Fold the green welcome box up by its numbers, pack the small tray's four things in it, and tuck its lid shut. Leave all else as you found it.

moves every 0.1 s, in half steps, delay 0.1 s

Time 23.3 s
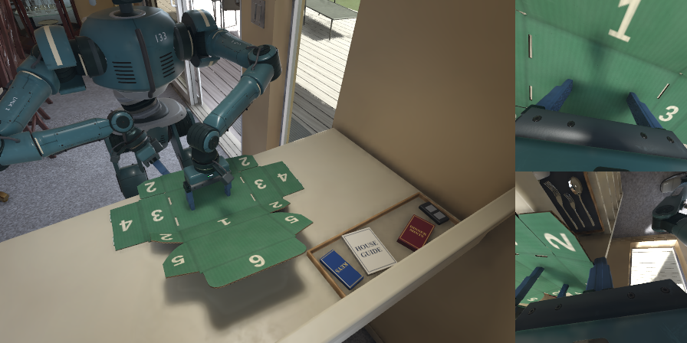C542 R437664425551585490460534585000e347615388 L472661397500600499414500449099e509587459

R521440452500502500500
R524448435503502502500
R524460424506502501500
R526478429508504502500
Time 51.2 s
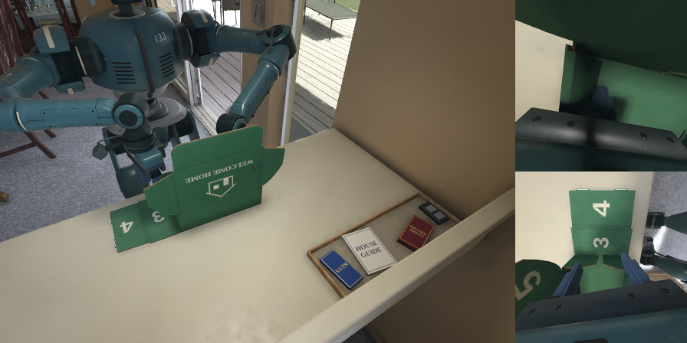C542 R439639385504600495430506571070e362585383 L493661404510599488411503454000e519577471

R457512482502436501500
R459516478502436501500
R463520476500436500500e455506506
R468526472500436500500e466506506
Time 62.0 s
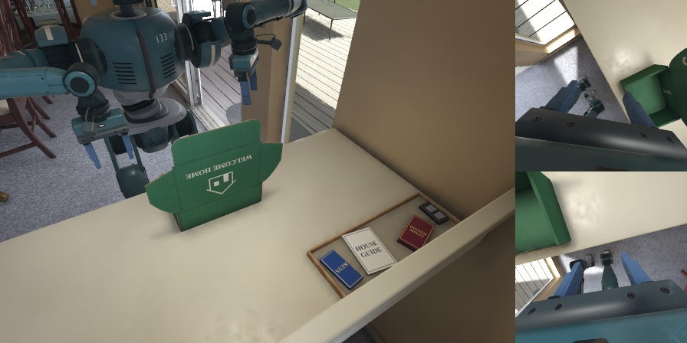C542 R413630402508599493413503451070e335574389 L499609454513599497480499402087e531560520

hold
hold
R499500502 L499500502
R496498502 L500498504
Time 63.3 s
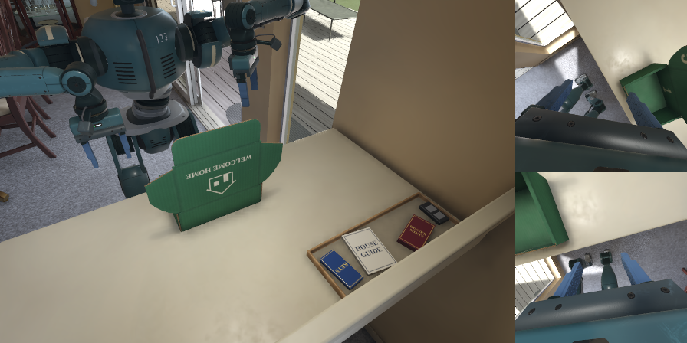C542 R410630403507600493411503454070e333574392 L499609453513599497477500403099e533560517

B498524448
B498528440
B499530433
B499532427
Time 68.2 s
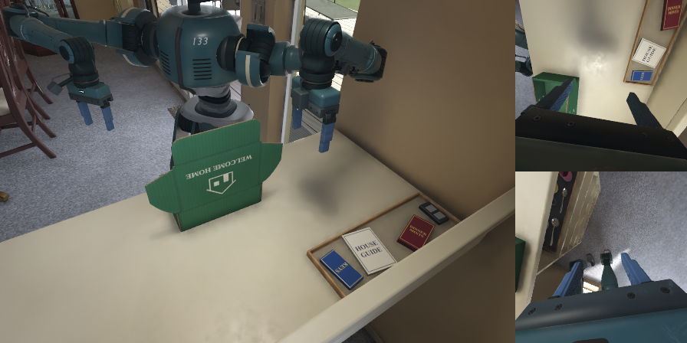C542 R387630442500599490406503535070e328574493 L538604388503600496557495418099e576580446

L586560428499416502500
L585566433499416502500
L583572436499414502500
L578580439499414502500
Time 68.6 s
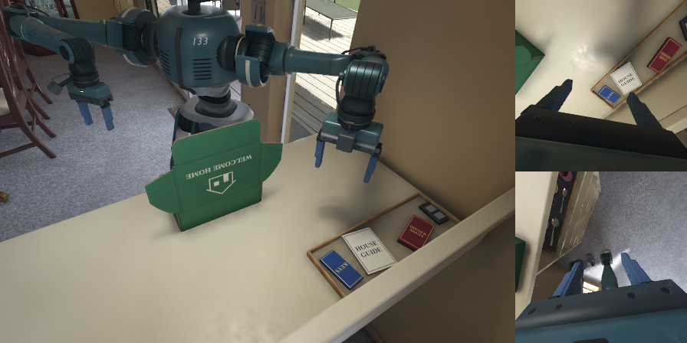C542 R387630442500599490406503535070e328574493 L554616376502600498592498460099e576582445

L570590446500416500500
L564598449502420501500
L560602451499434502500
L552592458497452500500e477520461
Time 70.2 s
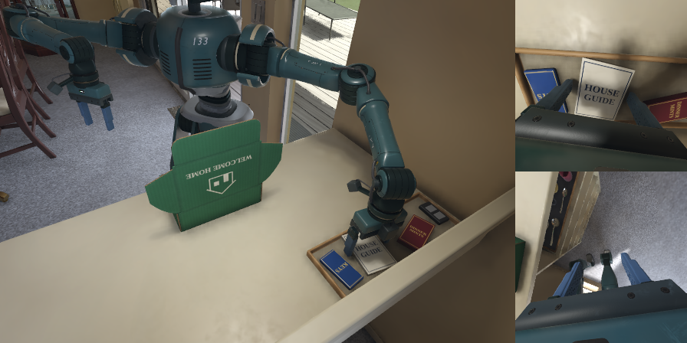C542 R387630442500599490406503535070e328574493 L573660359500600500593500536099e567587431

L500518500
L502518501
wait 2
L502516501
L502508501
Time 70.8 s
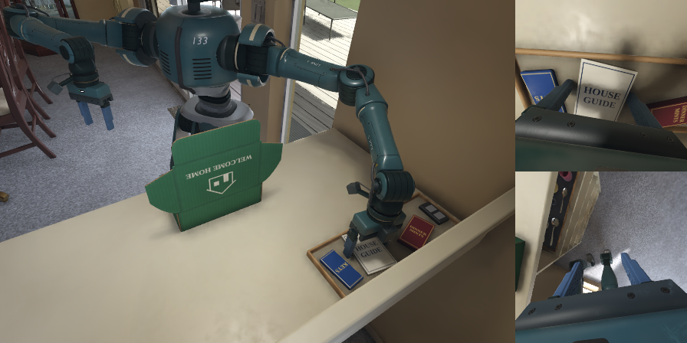C542 R387630442500599490406503535070e328574493 L573661359499600499593501536099e567588431

L502500501501500498495
L502498501
L502498501501498498495
L500498500501500498495
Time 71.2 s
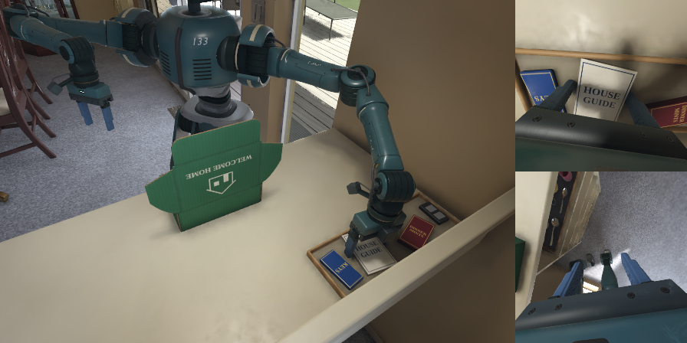C542 R387630442500600490407503535070e328574493 L573661359499600500593501536091e567588431

L500500500501500498495
L500500500500500500495
L500500500500500500495
hold
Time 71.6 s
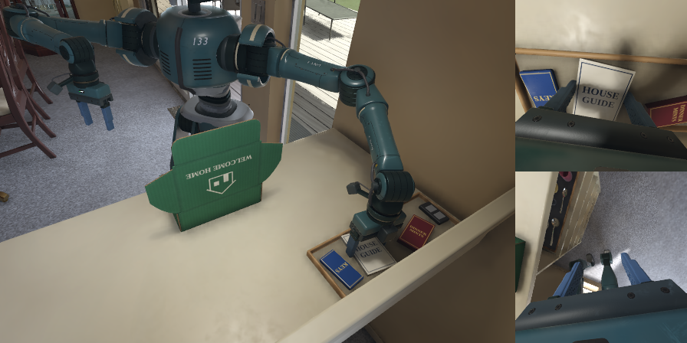C542 R387630442500599490407503535070e328574493 L573661359500600500593500536085e567588431

hold
L500500500500500500495
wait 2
L500486500
L500466500
L496432502
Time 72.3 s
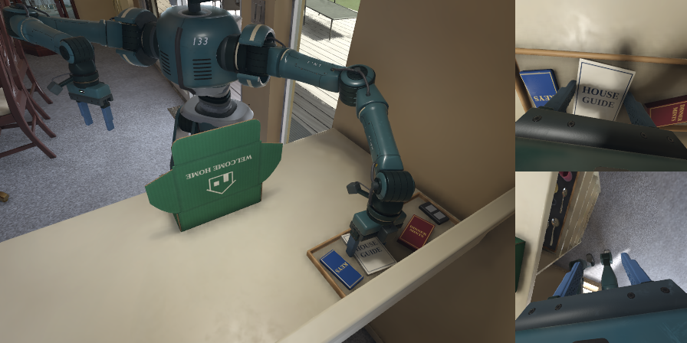C542 R387630442500600490406503535070e328574493 L573660359500600500593500536085e567588431

L492402504
L480392515500506500500
L469396529500518500500e520480532
L456404539502546501500
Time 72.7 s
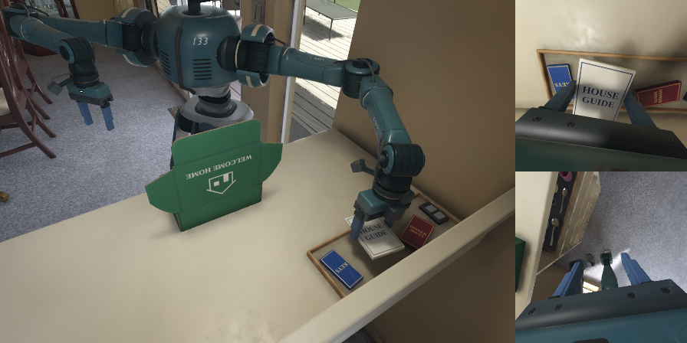C542 R387630442500600490407503535070e328574493 L571642360500600500594500534085e570584435

L447408547502572501500
L440416552503584500500
L436424554503586500500
L428432557502588501500
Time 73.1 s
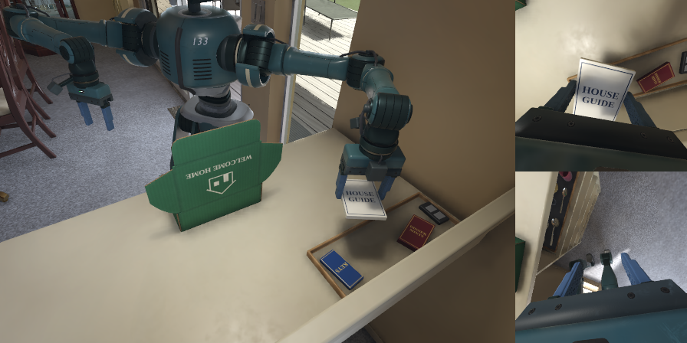C542 R387630442500600490406503535070e328574493 L560622370500600500599500490085e574583442

L424438559502586501500
L421442562502586501500
L420446564504586501500
L419454568504588501500e499478504
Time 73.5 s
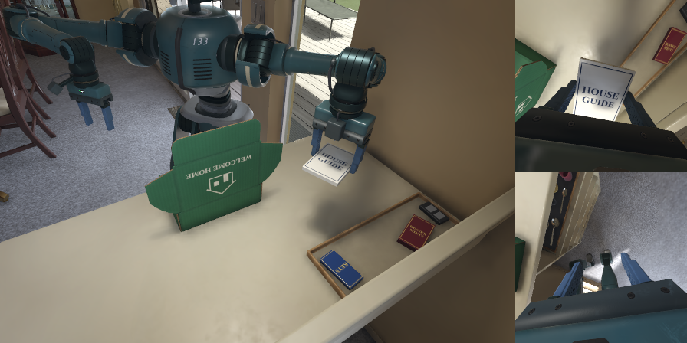C542 R387630442500600490406503535070e328574493 L545608383501600499574499433085e575583445

L418462575503588503500e501474508
L425474583502586501500e503478513
L428486589503588503500
L427496590503588503500
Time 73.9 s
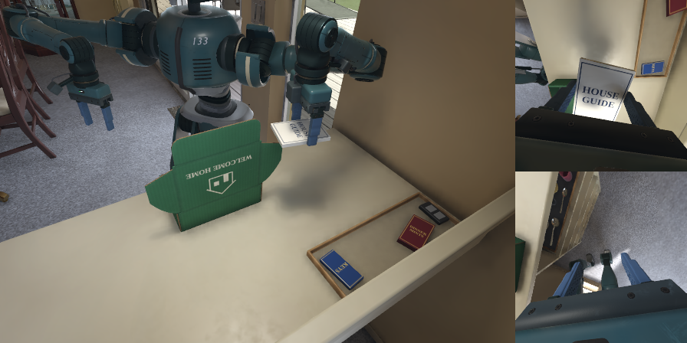C542 R387630442500600490406503535070e328574493 L529600398501600499520499402085e576578446

L424504588504588501500
L412516565503588500500
L400526537504588501500
L394534504504588501500
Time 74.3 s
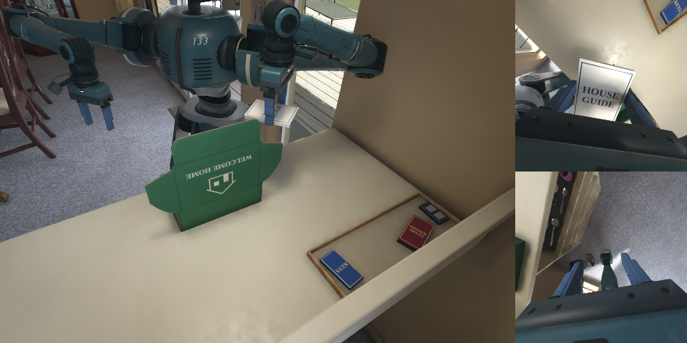C542 R387630442500600490406503535070e328574493 L512600415501600499457499410085e574575445

L394540478503584503500
L394544466502560504500e425446437
L397546462503534503500e419452437
L399548459502516501500e412466437
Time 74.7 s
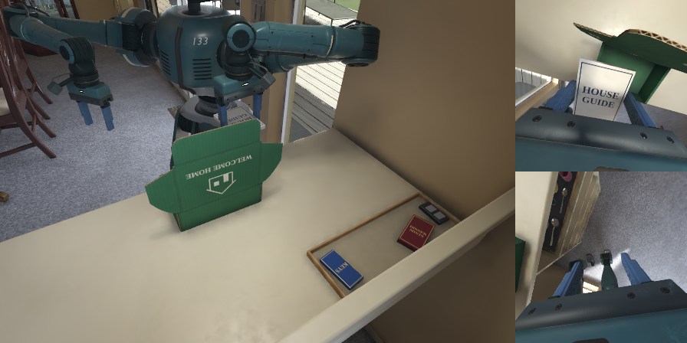C542 R387630442500600490407503535070e328574493 L491608412501600500416501446085e562563433

L404556456e413482439
L421570454e425500447
L441584452e438516452
L463598450e456534459
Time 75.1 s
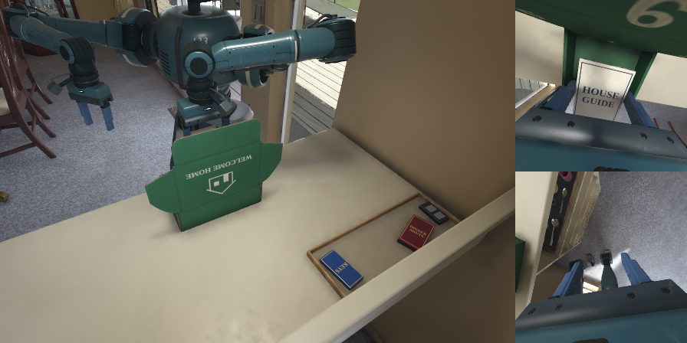C542 R387630442500599490406503535070e328574493 L472619403501600500412501452085e544558420

L481598454e467536468
L491564472
L498526490
hold
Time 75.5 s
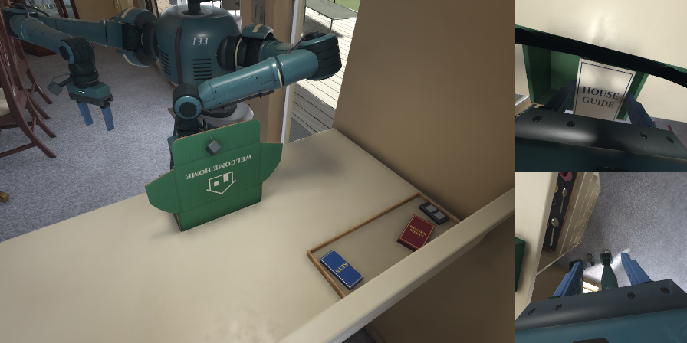C542 R387630442500600490406503535070e328574493 L467637394501600500412501452085e536564414

hold
L494524508
L490550515
L494562513
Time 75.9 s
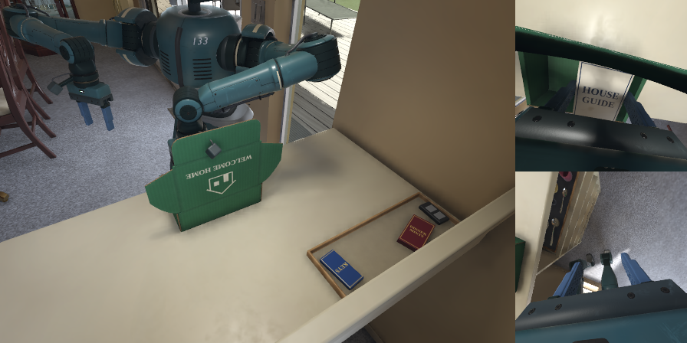C542 R387630442500599490406503535070e328574493 L466641395501600500412501452085e535566412

L498562506
L499562502
L499562502
L502552501e489518491
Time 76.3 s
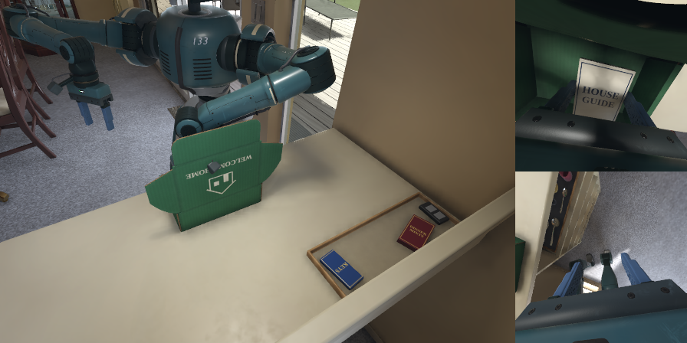C542 R387630442500600490407503535070e328574493 L465654396501600500412501452085e532572410

L502538501
L500520500
L500508500499502502510
hold
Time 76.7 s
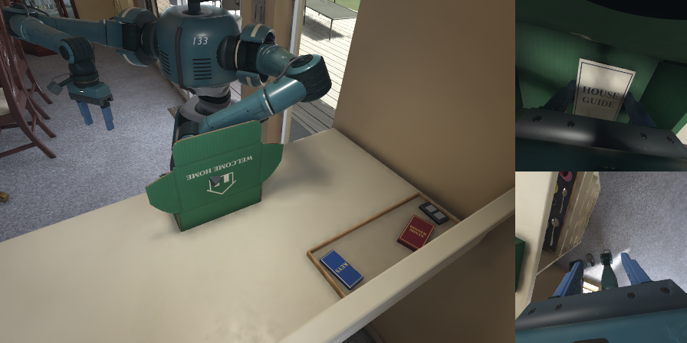C542 R387630442500599490407503535070e328574493 L465661396501600500412501452085e531574409

hold
hold
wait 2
L499446502
L496394505
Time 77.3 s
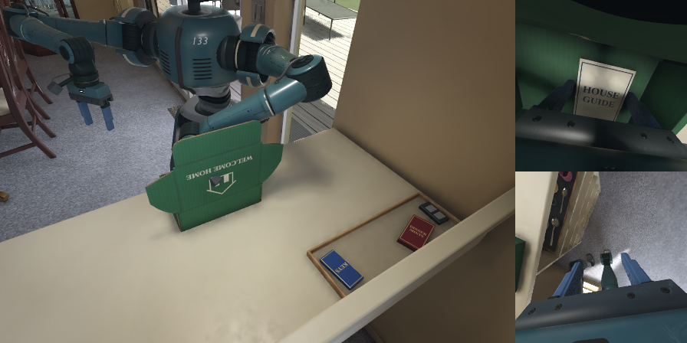C542 R387630442500600490406503535070e328574493 L465661396500600500412500453095e532574409

L498370512e521440528
L504374521501498498500
L512378530
L523384542501500498477
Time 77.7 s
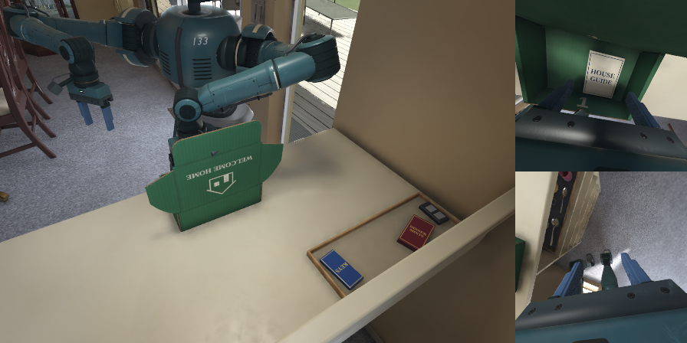C542 R387630442500600490406503535070e328574493 L465637399500600499412500452095e536563414

L548400549
L575418550e580488557
L597436548e594510566
L609448547500498500500e598534569
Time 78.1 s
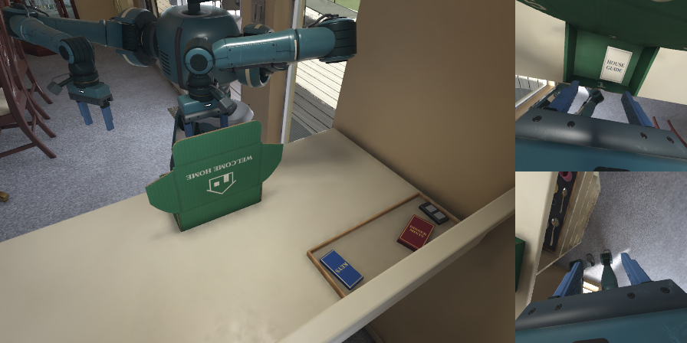C542 R387630442500600490406503535070e328574493 L478613410500600499412500452071e554558427

L611454544500490500500e594552571
L613456538501480498500e583562570
L615460516500466497500e568570563
L615466485498452499500e551570552
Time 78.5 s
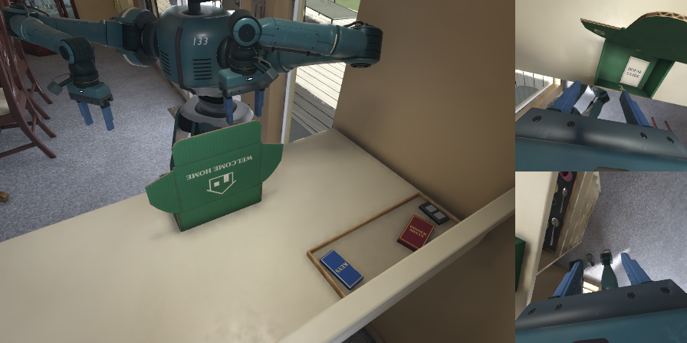C542 R387630442500600490406503535070e328574493 L498604418499600499416499446072e568567439

L604480445498446499500e530554532
L590494414498444499500e515528517
L583504400497444497500e505510507
L586514400497444497500e501512498
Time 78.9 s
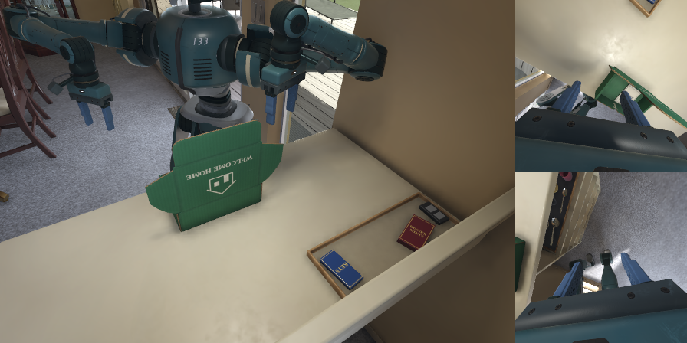C542 R387630442500600490407503535070e328574493 L520599409499600498440498420072e576579447

L591528407497444497500
L596540416495444496500
L600548424494444498500
L601554430494446498500
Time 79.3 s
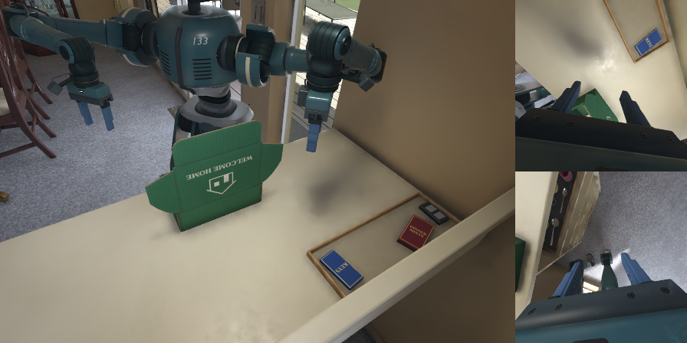C542 R387630442500599490406503535070e328574493 L541605388501600496482496402072e577583447

L602558431494446498500
L603558434497444497500
L606558442497444497500
L610560453494444498500
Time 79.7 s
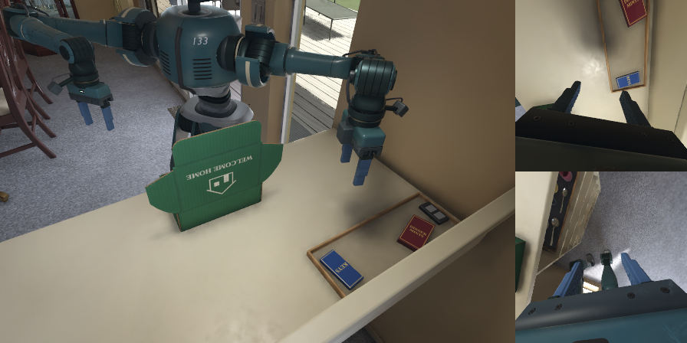C542 R387630442500599490406503535070e328574493 L562616374502600495521495402072e576584446

L614564474494446498500
L617566492495446496500
L619566509497444497500
L618564516497448497500
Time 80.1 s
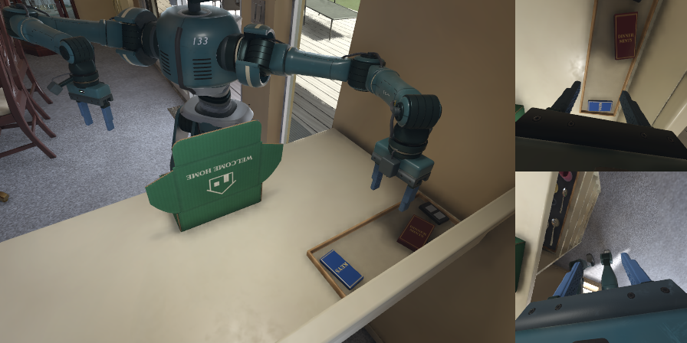C542 R387630442500599490406503535070e328574493 L583628369505600494553492416072e577586447

L617564520497462497500
L609560518498480496500
L572544510500492497500
L531524497
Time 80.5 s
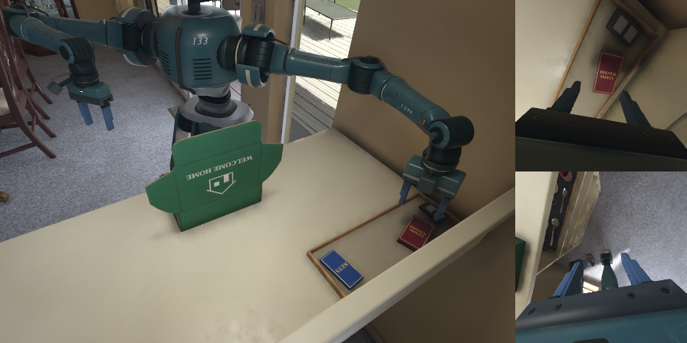C542 R387630442500599490406503535070e328574493 L606641373506600494575491434072e577588447

L508510493
hold
hold
hold
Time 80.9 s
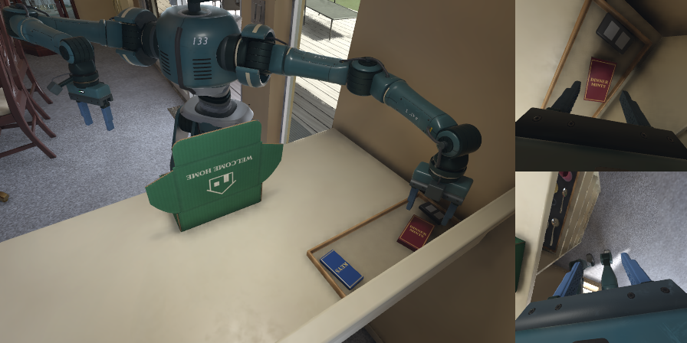C542 R387630442500600490407503535070e328574493 L610644372507600494575491434072e576587444

L502540504500502500496
L504576508500504500500
L505580507
L502558501
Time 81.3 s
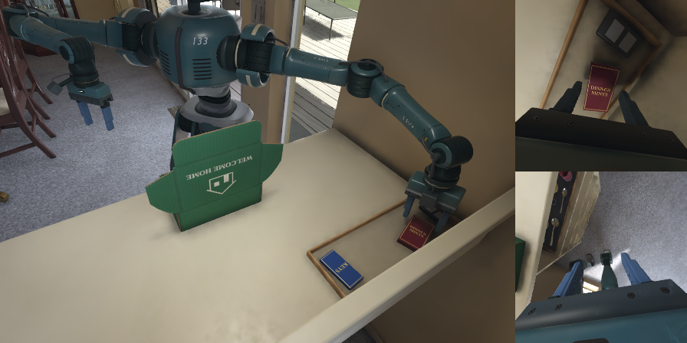C542 R387630442500600490406503535070e328574493 L611654374507600494574491433068e576589444

L500530500
hold
hold
L500498500500500500495
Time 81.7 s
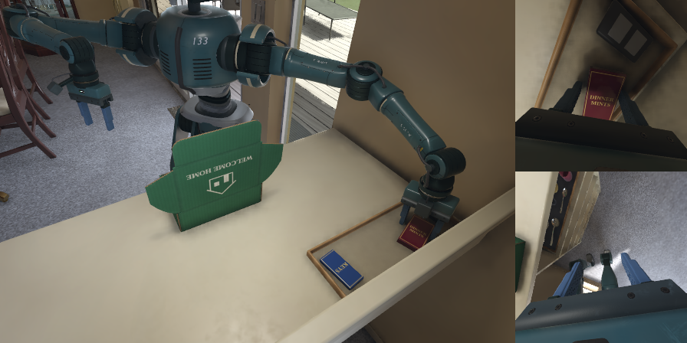C542 R387630442500599490406503535070e328574493 L611660373507600494574490433068e575590443

hold
L500500500500500500495
L500500500500500500495
L499500502500500500495
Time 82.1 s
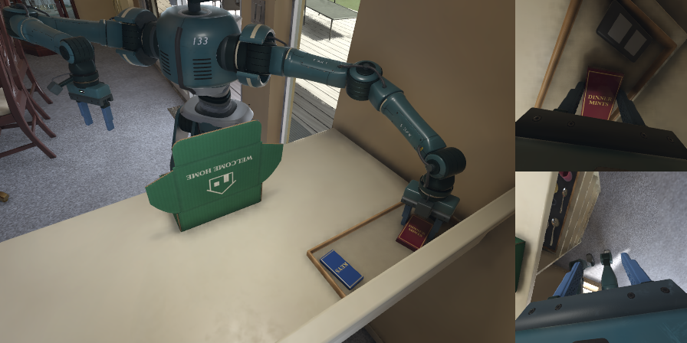C542 R387630442500600490407503535070e328574493 L611660373507600494574490433059e575590443

hold
L500500500500500500495
hold
L500500500500500500505
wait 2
L500486500
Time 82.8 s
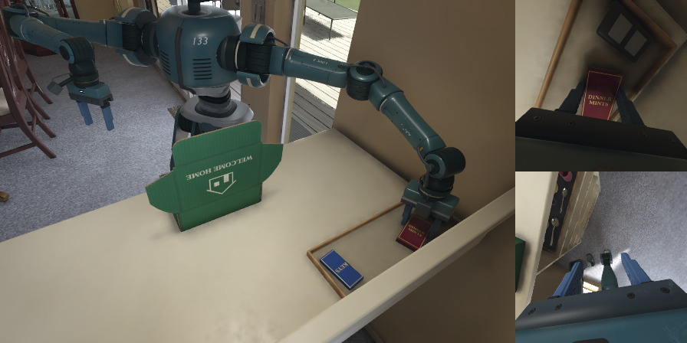C542 R387630442500600490406503535070e328574493 L611660374507600494574490433058e575590443

L498466499
L493428497
L481396495
L448396491500508500500
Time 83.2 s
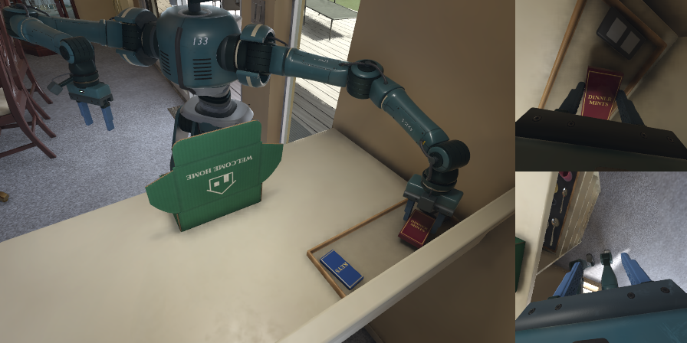C542 R387630442500600490406503535070e328574493 L610652373507600494574490433057e576589445

L416416486502518501500
L396432482503534500500
L387440483503550500500
L384444488502556501500
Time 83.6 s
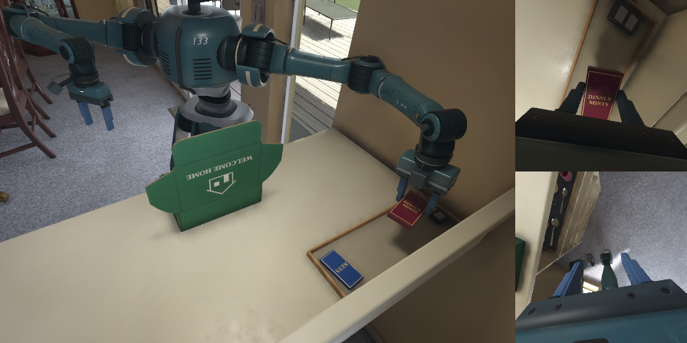C542 R387630442500600490407503535070e328574493 L595633371506600493564491424057e577588448

L383444498503558503500
L385444518503558503500
L389444536502560501500
L394446551502560501500
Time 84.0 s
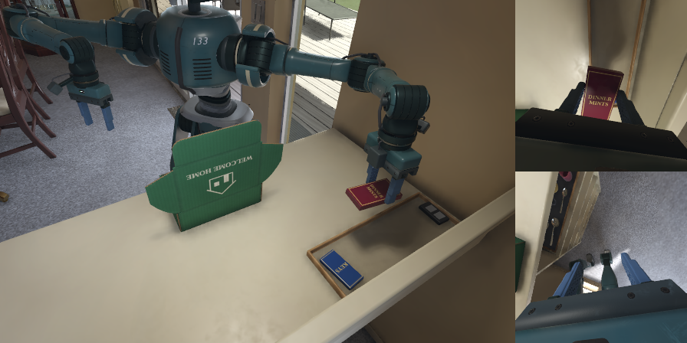C542 R387630442500600490407503535070e328574493 L570621371504600492527491404057e577586447

L397446561503558503500
L399448565504558501500
L402450564504558501500
L406454565503556503500
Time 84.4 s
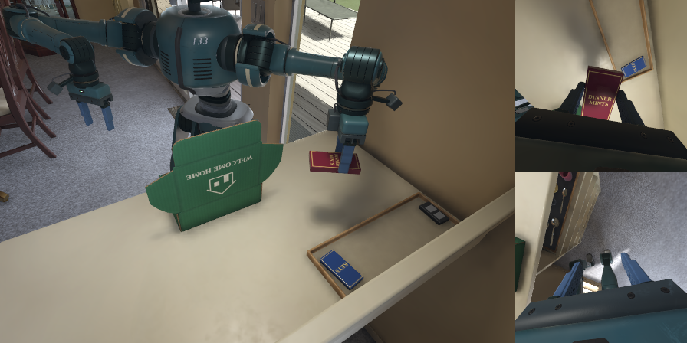C542 R387630442500600490406503535070e328574493 L549609383501600492485492402057e578586448

L412462568503554503500
Re500502500 L414472577504554501500e497478497
L414480590504556501500e499480502
L411490603506560502500e500484503
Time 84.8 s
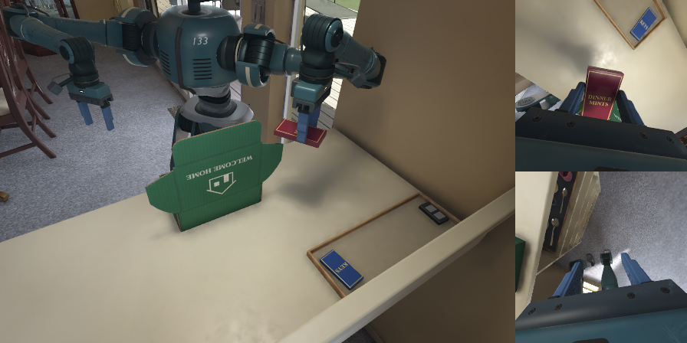C542 R387630442500600490406503535070e328574493 L530601397498600493448493415057e577583447

L414502606506560502500e497484497
L410520582504552501500e490472487
L398542553503540503500
L394562520504524501500
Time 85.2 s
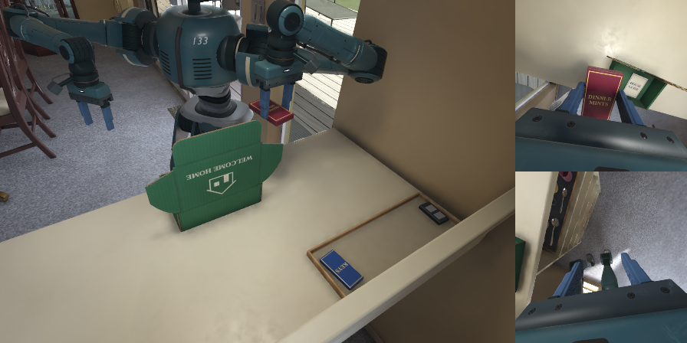C542 R387630442500599490406503535070e328574493 L512601417496600495418494443057e576579446

L397574491503510503500
L414588469
L433598456502500504500e453484447
L458608448e461500456
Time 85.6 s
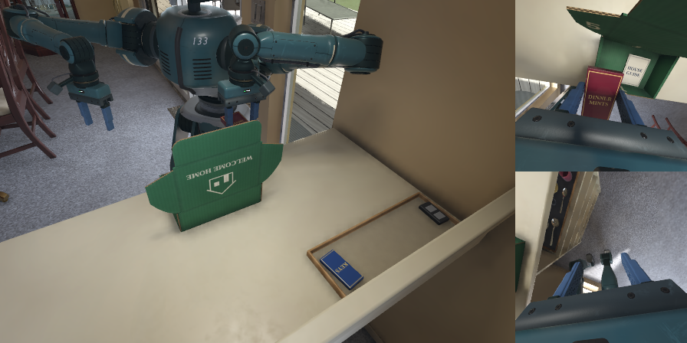C542 R387630442500600490407503535070e328574493 L492616416496600496412495452057e566570435

L478610441
L494582457
L498538480
hold
